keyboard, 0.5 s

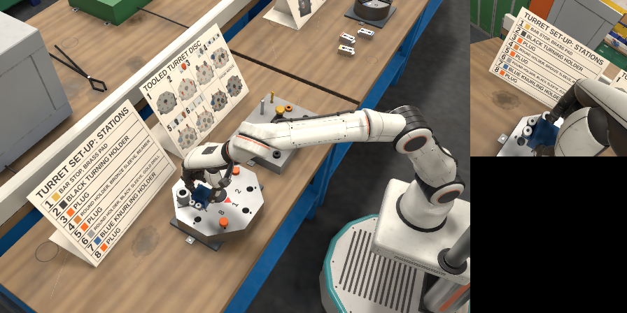R -100 1048 704, -6 99 -11, -87 0 49, 23, tips 21 36 177, 21 96 178, 9 64 89, -14 61 79, -31 59 72. Base. Camera 1223, 0 78 62, 100 1 0

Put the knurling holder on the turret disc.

> a15 f25 s19 e4 x15
